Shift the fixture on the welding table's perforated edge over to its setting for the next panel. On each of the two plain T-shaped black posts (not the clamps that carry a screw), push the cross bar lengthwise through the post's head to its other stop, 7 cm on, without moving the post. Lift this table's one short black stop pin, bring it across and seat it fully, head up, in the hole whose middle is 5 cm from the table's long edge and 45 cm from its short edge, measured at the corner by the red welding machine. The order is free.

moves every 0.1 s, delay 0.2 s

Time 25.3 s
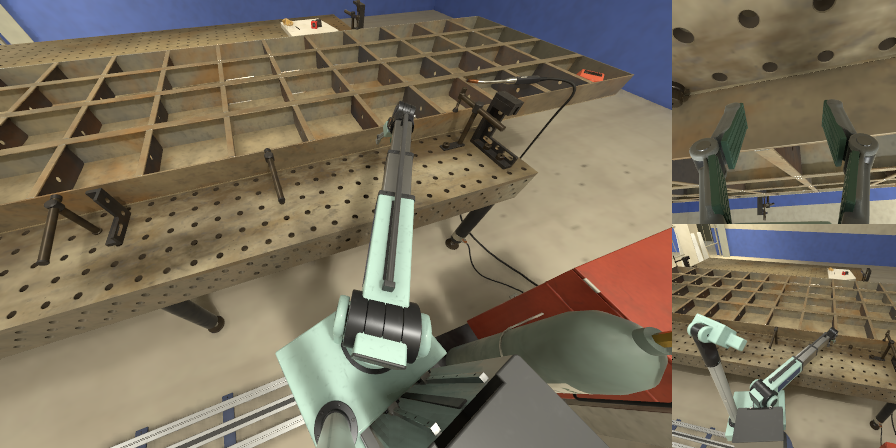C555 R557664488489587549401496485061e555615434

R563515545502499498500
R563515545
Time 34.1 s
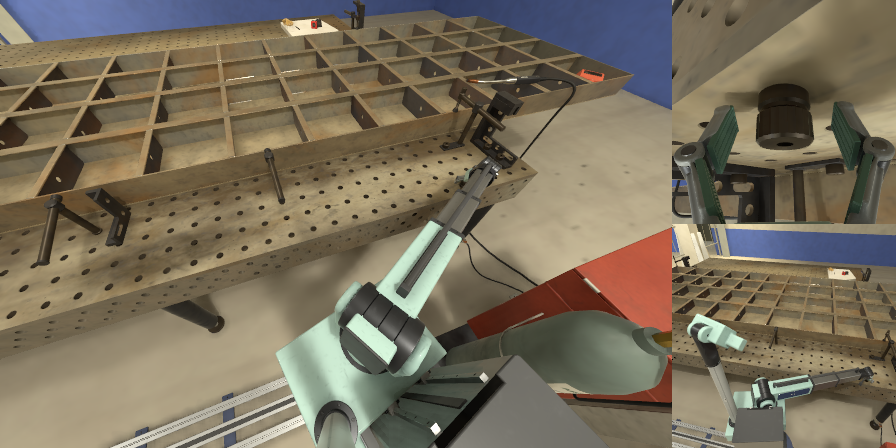C555 R658701452516585550405500531074e633649404

R494466481
R492451474
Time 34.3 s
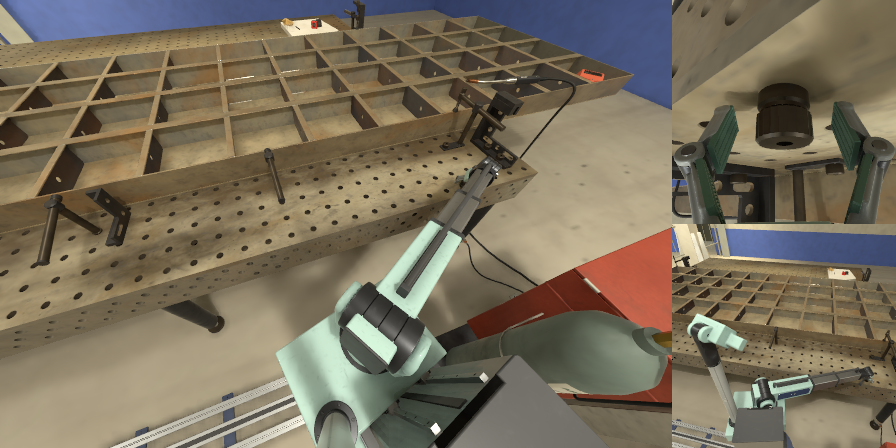C555 R658700451516585550405500531074e633648404

R490442471
R490437470
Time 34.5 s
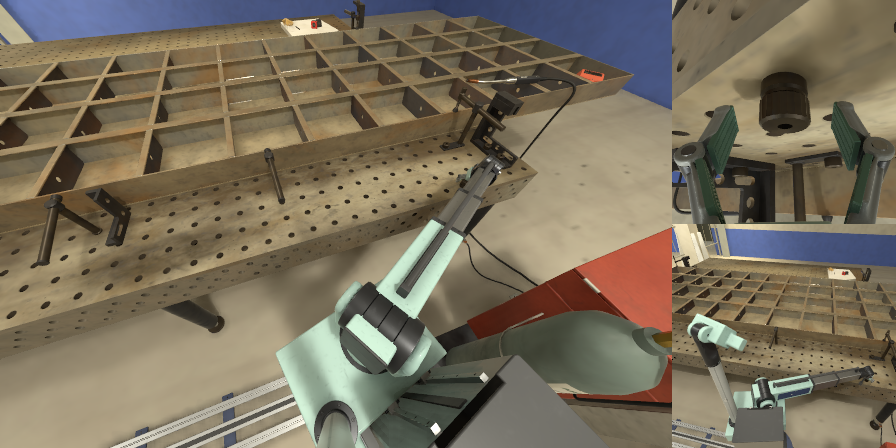C555 R657695449516585550405500531074e632645402

R491439472
R493446476
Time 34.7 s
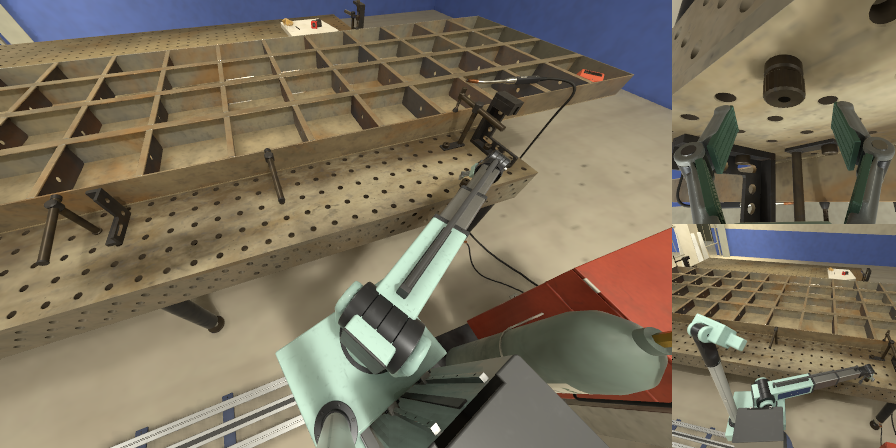C555 R656686444516585550405500531074e631637398

R495459482
R497475490
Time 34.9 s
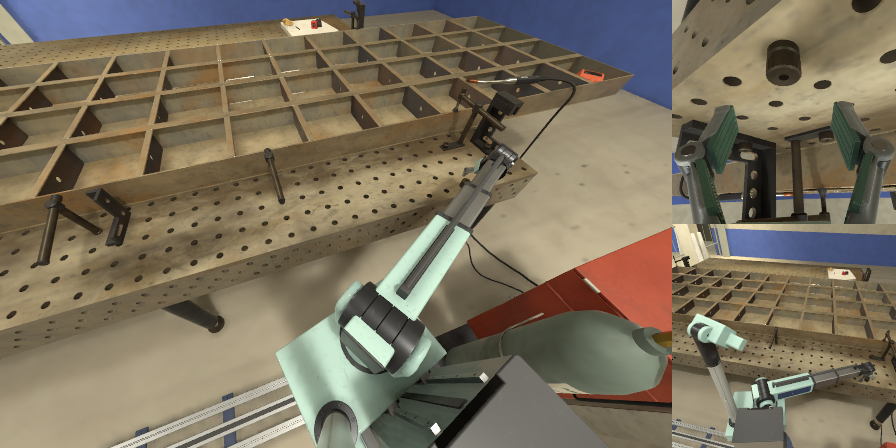C555 R655676440516585550405500531074e629629394

R498488495
hold
